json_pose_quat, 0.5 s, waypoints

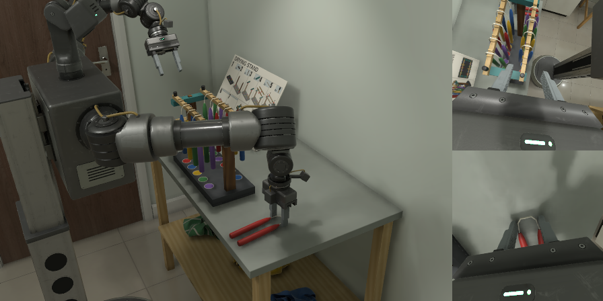R 526 -290 14, 0 0 -100, 8 -100 0, 43. L 416 224 372, -1 -62 -78, -100 4 -2, 58. Base. Camera -144 -1255 904, 40 78 -48, 88 -48 -4
{"right": {"position": [0.526, -0.290, 0.014], "rotation": [0.000, -0.999, -0.038, -0.001], "gripper": 0.043}, "left": {"position": [0.416, 0.224, 0.372], "rotation": [0.232, 0.651, -0.684, 0.234], "gripper": 0.058}, "base": [0.000, 0.000, 0.000]}

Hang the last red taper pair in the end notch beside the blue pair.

{"right": {"position": [0.526, -0.291, 0.014], "rotation": [0.000, -0.999, -0.038, -0.002], "gripper": 0.041}, "left": {"position": [0.417, 0.298, 0.401], "rotation": [0.231, 0.651, -0.685, 0.231]}}
